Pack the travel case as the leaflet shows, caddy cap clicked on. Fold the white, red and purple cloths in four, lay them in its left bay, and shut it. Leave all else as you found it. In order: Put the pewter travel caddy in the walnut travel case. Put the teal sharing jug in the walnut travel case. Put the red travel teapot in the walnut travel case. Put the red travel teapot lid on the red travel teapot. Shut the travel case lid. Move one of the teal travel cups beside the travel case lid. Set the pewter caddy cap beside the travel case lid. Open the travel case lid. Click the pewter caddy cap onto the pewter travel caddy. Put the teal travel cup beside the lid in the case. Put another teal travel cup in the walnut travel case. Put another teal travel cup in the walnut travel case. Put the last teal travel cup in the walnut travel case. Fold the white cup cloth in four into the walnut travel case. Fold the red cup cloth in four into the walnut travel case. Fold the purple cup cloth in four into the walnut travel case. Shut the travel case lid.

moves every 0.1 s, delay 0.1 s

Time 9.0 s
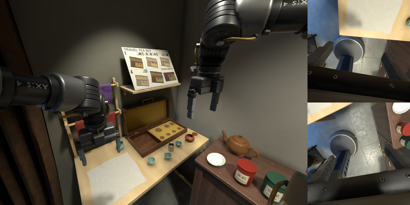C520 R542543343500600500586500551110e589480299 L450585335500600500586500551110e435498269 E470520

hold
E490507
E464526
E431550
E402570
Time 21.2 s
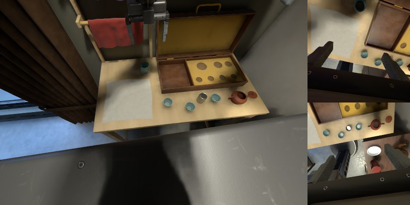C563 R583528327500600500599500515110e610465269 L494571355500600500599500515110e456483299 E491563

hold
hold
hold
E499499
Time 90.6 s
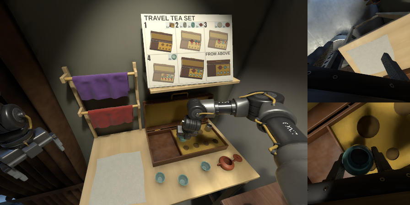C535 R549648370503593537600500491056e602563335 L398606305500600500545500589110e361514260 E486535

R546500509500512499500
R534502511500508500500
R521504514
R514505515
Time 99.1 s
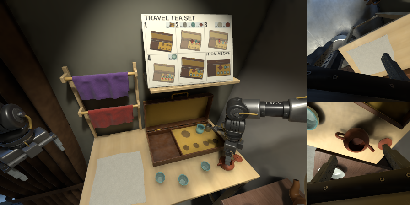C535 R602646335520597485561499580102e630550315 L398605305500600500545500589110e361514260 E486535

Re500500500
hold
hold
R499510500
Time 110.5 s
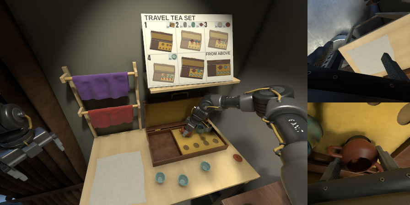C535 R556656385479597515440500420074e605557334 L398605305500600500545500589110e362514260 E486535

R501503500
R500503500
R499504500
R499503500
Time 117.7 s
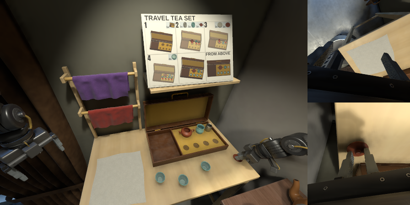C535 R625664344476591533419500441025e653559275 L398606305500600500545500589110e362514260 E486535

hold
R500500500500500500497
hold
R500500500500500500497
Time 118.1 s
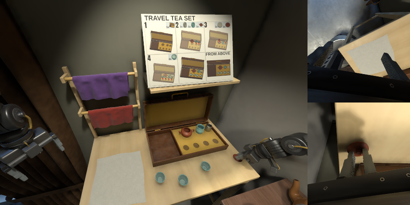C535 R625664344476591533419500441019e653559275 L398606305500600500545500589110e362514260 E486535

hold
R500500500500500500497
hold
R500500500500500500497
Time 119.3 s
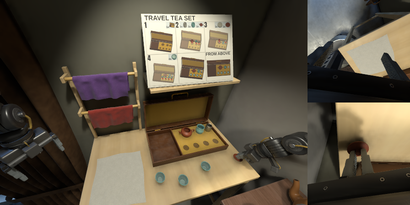C535 R626663344476591533419500441012e653559274 L398606305500600500545500589110e361514260 E486535

R491481503
R484476506
R479473508
R478474509
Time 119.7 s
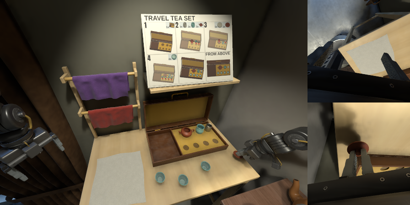C535 R622655346476591533419500441012e653559272 L398606305500600500545500589110e361514261 E486535

R472483511
R464491515
R460497516
R459498516
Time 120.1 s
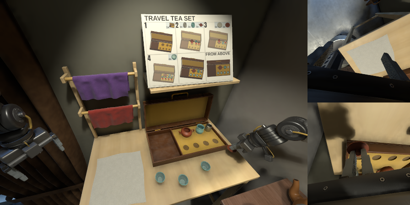C535 R611648350476591533419500441012e652558277 L398605305500600500545500589110e361514261 E486535

R460498516
R460497516
R460497515
R460497515
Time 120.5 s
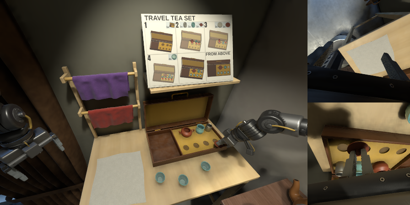C535 R594647357476591533419500441012e647557291 L398606305500600500545500589110e362514260 E486535

R460497516
R460497516
R460497516
R462497516
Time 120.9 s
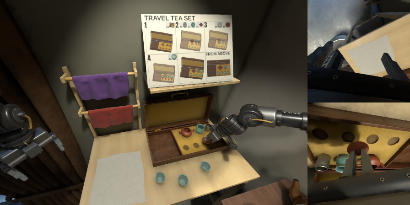C535 R578646363476591533419500441012e638556305 L398606305500600500545500589110e361514260 E486535

R470498518
R479500520e481498522
R486501521e482498518
R486501522e482497518
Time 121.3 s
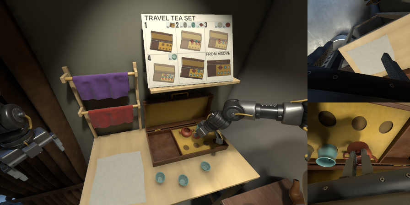C535 R565645370476591533419500441012e629556316 L398606305500600500545500589110e362514260 E486535

R486501522
R486501521
R486501521
R487501520
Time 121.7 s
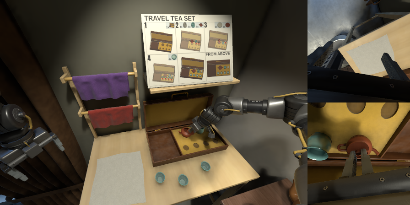C535 R559646379476591533419500441012e621556323 L398606305500600500545500589110e361514260 E486535

R492500513
hold
R500499500
hold
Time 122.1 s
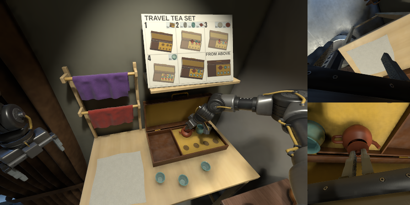C535 R556646385476592533419500441012e616556327 L398606305500600500545500589110e362514260 E486535

hold
R500501500
R500502500
R500502500
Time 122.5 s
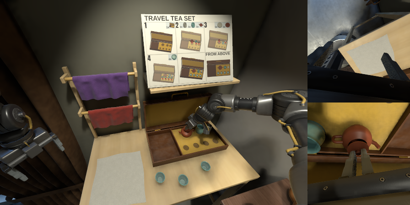C535 R556646385476591533419500441012e616556327 L398606305500600500545500589110e362514260 E486535

R499502499
R499502499
R500503500
R500503500
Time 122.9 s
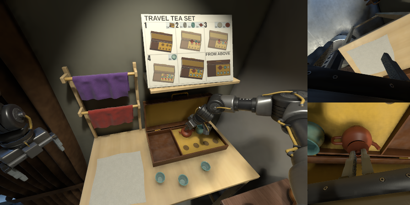C535 R555647385476591533419500441012e616557327 L398606305500600500545500589110e361514260 E486535

R500503500
R500503500
hold
R500501499
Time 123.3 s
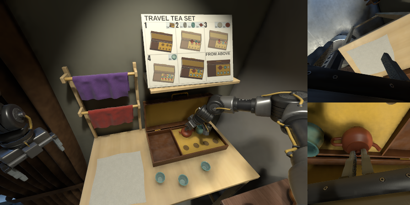C535 R556648385476591533419500441012e616558327 L398606305500600500545500589110e361514260 E486535

hold
hold
R500500500
hold
R500500500500500500518
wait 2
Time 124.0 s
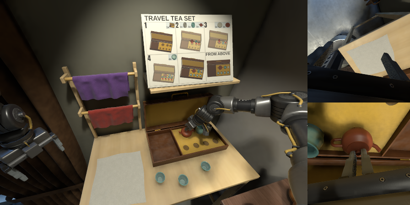C535 R556649385476591533419500441015e616558327 L398606305500600500545500589110e362514260 E486535

hold
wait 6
R501496498
R502492497
R503489497
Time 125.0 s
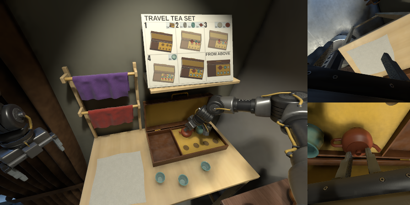C535 R556648384476591533419500441030e616558327 L398606305500600500545500589110e362514260 E486535

R503490497
hold
R501498499
hold
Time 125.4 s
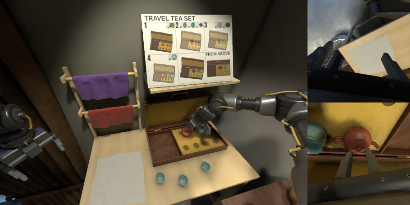C535 R557645383476591533419500441030e618556326 L398606305500600500545500589110e361514261 E486535

hold
hold
R505491491502504502530
R510482482505508503500
R514477476506510504500
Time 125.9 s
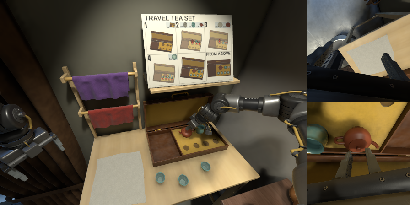C535 R558643381476590535417500444030e620556324 L398606305500600500545500589110e362514260 E486535

R513478478506510505500
R506482487505511507500
R498487497503513510500
R493489502502515512500
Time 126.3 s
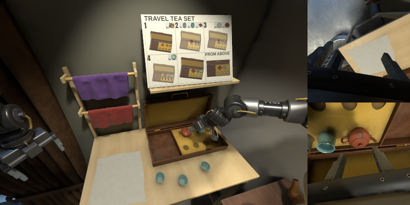C535 R562634375475585546410497457060e630554315 L398606305500600500545500589110e361514261 E486535

R493489503502515512500
R494488503502515512500
R496489502502515512500e505499496
R495489502503515512500
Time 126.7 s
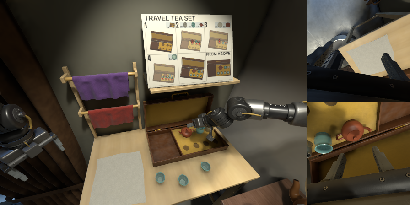C535 R559630375472579554404482477060e633555312 L398606305500600500545500589110e362514260 E486535

R494489503503515512500
R494488503502515512500
R495488502502515512500
R495488502502515512500
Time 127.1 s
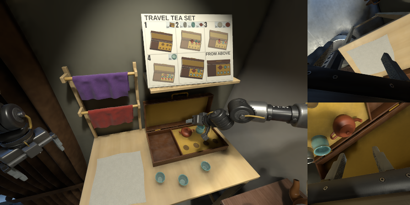C535 R557625376471572563406466497060e634555311 L398605305500600500545500589110e362514260 E486535

R495489502503515512500
R495489502503514512500
R496489502503515512500
R496488502502515512500
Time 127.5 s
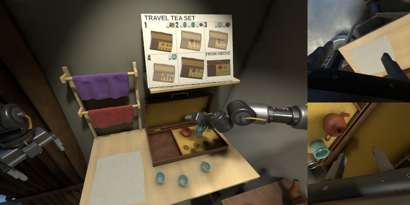C535 R555620377474565571415450514060e634556311 L398605305500600500545500589110e362514260 E486535

R496488502502515512500
R495489502502514511500
R496489503503514512500
R495488507504512514500
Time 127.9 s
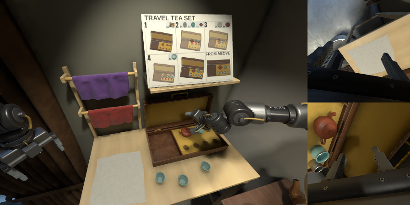C535 R553615378479559578429436529060e632556314 L398605305500600500545500589110e362514260 E486535

R494487510504509515500e501503499
R495486512505508517500e504506494
R495485512506507517500e505508493
R495485512506507517500
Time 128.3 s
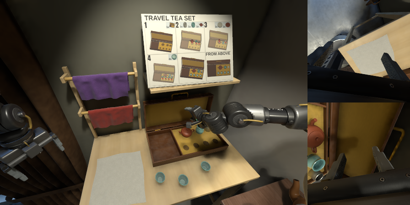C535 R551610382478549584450420533060e631557314 L398606305500600500545500589110e362514260 E486535

R494484512505507517500
R495485512505507517500
R495485512506507517500
R495485512506508517500
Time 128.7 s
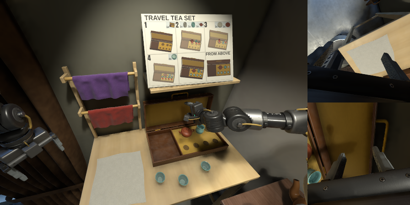C535 R549604387476537590474409531060e632561312 L398605305500600500545500589110e362514260 E486535

R496486511505507516500
R497491507504505511500
R499496503
hold
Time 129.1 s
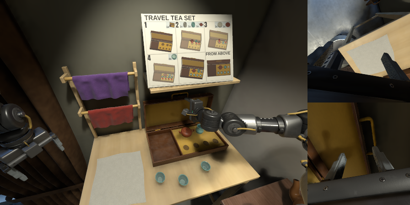C535 R548600391478528594494404527060e630566314 L398605305500600500545500589110e362514260 E486535

hold
hold
R500495510502500500497
R500490519504500501500
R499487524505499501500
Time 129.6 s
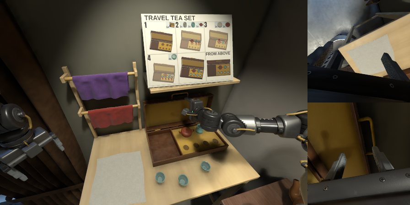C535 R548599392478526594494404526060e630567314 L398605305500600500545500589110e361514260 E486535

R500488524505499501497
R500487524506500501500
R500488523505500502497e493499507
R499493519503500501500e493498507
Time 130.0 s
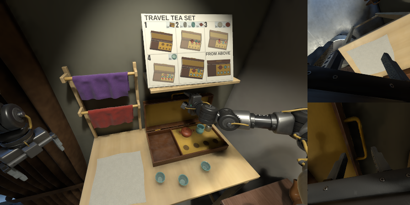C535 R548594402477519595495402519054e628567316 L398605305500600500545500589110e362514260 E486535

R498498514502500500497e493498507
R497502511
R497502511500500500497
R497502511
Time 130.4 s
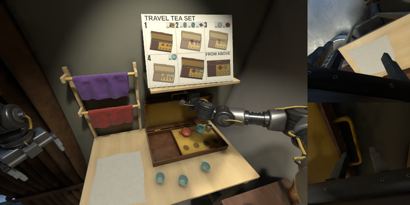C535 R547593409477516596496401515048e625567319 L398606305500600500545500589110e362514260 E486535

R498502511500500500497
R498502511
R497502511500500500497
R498501507
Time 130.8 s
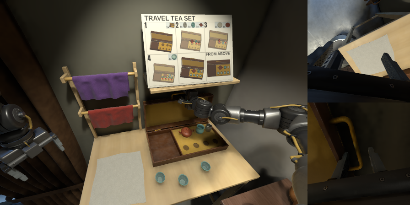C535 R546594414477516596496401515042e622567321 L398606305500600500545500589110e362514260 E486535

R500500502500500500497
hold
R501499499500500500497
R500500500
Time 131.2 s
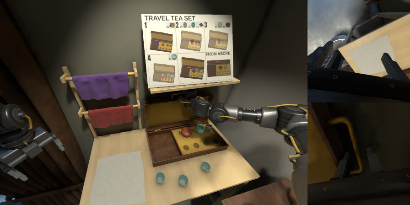C535 R545594416477516596496401515036e621567322 L398606305500600500545500589110e362514260 E486535

R500500500500500500497
hold
R500500500500500500497
hold
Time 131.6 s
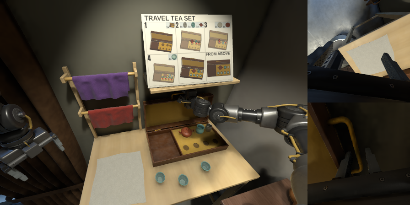C535 R545594415477516596496401515030e621567322 L398606305500600500545500589110e362514260 E486535

R500500500500500500497
hold
R500500500500500500497
hold
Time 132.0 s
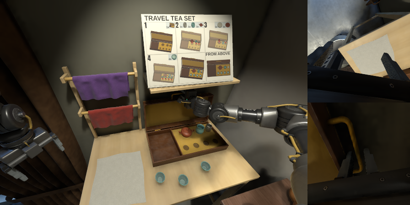C535 R545594416477516596496401515024e621567322 L398606305500600500545500589110e362514260 E486535

R500499500500500500497
hold
R500499500500500500497
hold
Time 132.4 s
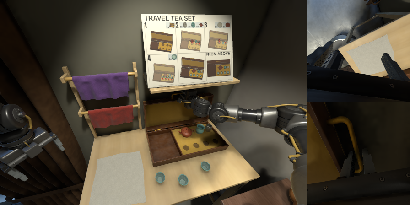C535 R545594416477516596496401515018e621567322 L398606305500600500545500589110e362514260 E486535

R500500499500500500497
hold
R500500500500501500497
hold
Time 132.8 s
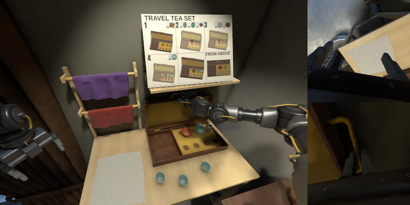C535 R545594415477516596496401516012e621567322 L398606305500600500545500589110e362514260 E486535

R500498500500500500497
hold
hold
hold
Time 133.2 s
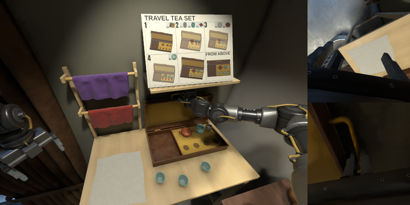C535 R545594415477516596497401516009e621567322 L398606305500600500545500589110e361514260 E486535

R501498497
R501498494
R502497490499500499500
R503497488498500499500
R503497487498500499500
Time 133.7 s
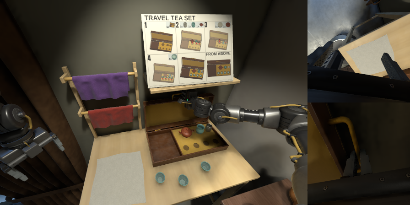C535 R546594413477518596496402517009e622567321 L398606305500600500545500589110e362514260 E486535

R503497486498500499500
R503497485498500499500
R504497484498500499500
R504497482498500499500
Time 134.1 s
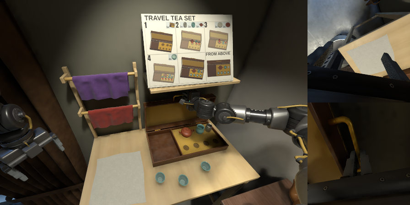C535 R547593407478521595496402520009e625566318 L398606305500600500545500589110e361514260 E486535

R504498481497500498500
R504498481497500498500
R504499480497500498500
R504500480495500498500e508488494
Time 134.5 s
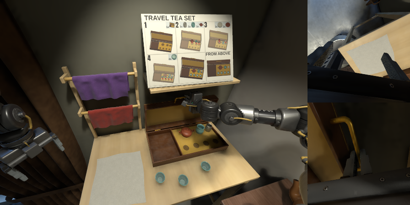C535 R549593400478525594494403525009e629564315 L398606305500600500545500589110e361514260 E486535

R504500480494499498500e506485494
R504501480493499498500
R504502480493500498500
R504502481493500498500
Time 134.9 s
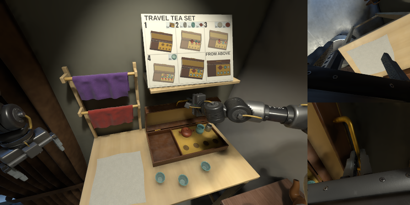C535 R551594393478534591493406533009e632559313 L398606305500600500545500589110e361514260 E486535

R504503481493500497500
R504504481493500497500
R504505480493500498500
R503505481493499498500
